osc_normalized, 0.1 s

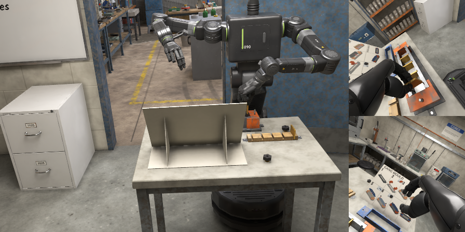R 361 -399 346, 37 26 -89, 89 16 42, 27, tips 14 26 125, 23 68 126, 6 67 125, -10 40 66, -21 39 59. L 343 -88 135, -13 3 -99, -1 100 3, 1, tips 16 -37 124, 24 -54 125, 7 -54 125, -10 -43 56, -22 -42 51. Base. Camera 1897 -344 765, -91 -6 -40, -4 100 -7

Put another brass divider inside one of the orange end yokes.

[0.000, 0.000, 0.000, 0.000, 0.000, 0.000, 0.44, 0.000, 0.000, 0.000, 0.000, 0.000, 0.000, 0.000, 0.000, 0.000, 0.000, 0.000, 0.000, 0.000, 0.000, 0.000, 0.003, 0.001, -0.008, 0.000, 0.000, 0.000, 1.00, 0.000, 0.000, 0.000, 0.000, 0.000, 0.000, 0.000, 0.000, 0.000, 0.000, 0.000, 0.000, 0.000, 0.000, 0.000, 0.000, 0.000, 0.000]
